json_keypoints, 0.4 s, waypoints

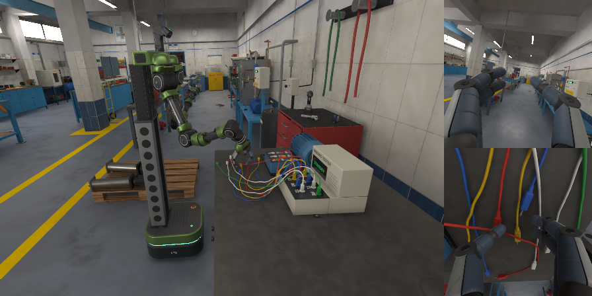R 516 -515 974, -4 13 -99, -100 -8 3, 40, tips 0 -29 145, 12 28 147, -12 28 146. L 205 690 1329, -18 89 42, 98 15 11, 40, tips 0 29 146, 12 -28 147, -12 -28 146. Base. Camera 336 -1722 1531, 5 94 -35, 100 -7 -3
{"right": {"points": [520.7, -531.1, 1092.9, 545.9, -512.4, 973.2, 485.7, -517.5, 974.9], "thumb": [0.0, -29.4, 145.1], "index": [11.5, 28.2, 146.7], "middle": [-11.5, 28.0, 146.3]}, "left": {"points": [227.0, 583.2, 1278.7, 234.9, 694.5, 1332.1, 175.8, 685.5, 1325.6], "thumb": [0.0, 29.0, 145.7], "index": [11.5, -28.4, 146.7], "middle": [-11.5, -28.1, 146.2]}, "base": [0.0, 0.0, 0.000]}

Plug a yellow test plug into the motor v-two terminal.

{"right": {"points": [520.1, -498.3, 1091.9, 545.5, -479.6, 972.2, 485.2, -484.7, 973.9], "thumb": [0.0, -29.3, 145.1], "index": [11.5, 29.0, 146.7], "middle": [-11.5, 27.9, 146.4]}, "left": {"points": [227.0, 583.8, 1278.4, 234.8, 695.0, 1331.8, 175.9, 686.1, 1325.3], "thumb": [0.0, 29.3, 145.4], "index": [11.5, -28.3, 146.6], "middle": [-11.5, -28.6, 146.4]}, "base": [0.0, -0.1, 0.000]}
